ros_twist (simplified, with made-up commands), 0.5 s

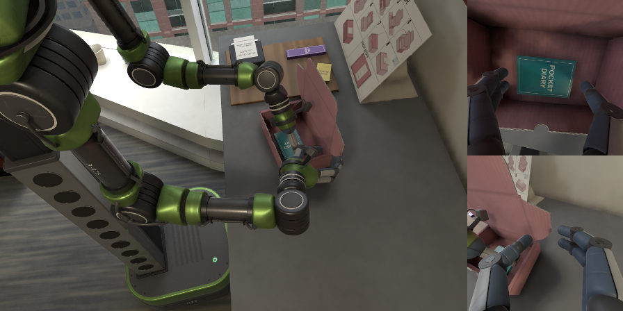R 554 -179 973, 79 45 -41, 49 -87 -1, 40, tips 0 -29 145, 12 28 147, -12 28 147. L 510 -9 844, 17 4 -98, 7 -100 -2, 114, tips 0 66 145, 12 -65 146, -12 -66 147. Base. Camera 305 -640 1789, 2 55 -84, 97 -21 -11

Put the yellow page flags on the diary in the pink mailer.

right_twist: {linear: {x: 0.001, y: 0.000, z: 0.000}, angular: {x: 0.00, y: 0.00, z: 0.00}}
right_gripper: {position: 0.039}
right_thumb: {thumb_x: 0.000, thumb_y: 0.000, thumb_z: 0.000}
right_index: {index_x: 0.000, index_y: 0.000, index_z: 0.000}
right_middle: {middle_x: 0.000, middle_y: 0.000, middle_z: 0.000}
left_twist: {linear: {x: -0.043, y: 0.053, z: 0.184}, angular: {x: -0.09, y: -0.20, z: 0.14}}
left_gripper: {position: 0.117}
left_thumb: {thumb_x: 0.000, thumb_y: -0.001, thumb_z: 0.002}
left_index: {index_x: 0.000, index_y: 0.000, index_z: 0.000}
left_middle: {middle_x: 0.000, middle_y: 0.000, middle_z: 0.000}
cmd_vel: {linear: {x: 0.000, y: 0.000}, angular: {z: 0.000}}
